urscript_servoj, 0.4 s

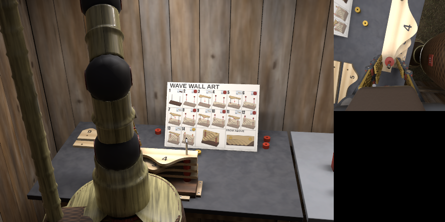R joints -8 -9 50 110 -24 32 115, 416 -7 175, 2 -22 -98, -100 -7 0, 46. Torso joints 291. Camera -888 -145 1015, 88 1 -47, -2 -100 -4
servoj([-0.1380, -0.1610, 0.8695, 1.9172, -0.4196, 0.5647, 2.0047])
rq_move(166)
set_torso([0.291])

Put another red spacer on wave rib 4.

servoj([-0.1384, -0.1578, 0.8675, 1.9133, -0.4178, 0.5677, 2.0031])
